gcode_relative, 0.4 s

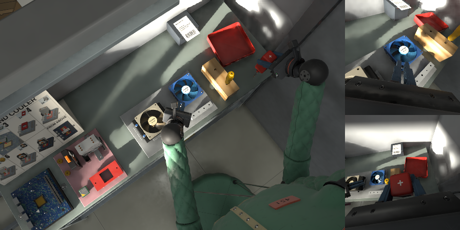R 552 -373 1111, 72 16 -67, 21 -98 -1, 42. L 598 -37 901, 55 -53 -65, -70 -72 0, 8. Base. Camera 331 166 2135, 19 -12 -97, -50 -87 0

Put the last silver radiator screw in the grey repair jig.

T1 G91 G1 X-0.1 Y0.0 Z0.1 A0.0 B0.0 C0.0 S31.5
T2 G91 G1 X5.1 Y-17.3 Z-11.7 A0.0 B0.0 C0.0 S0.0
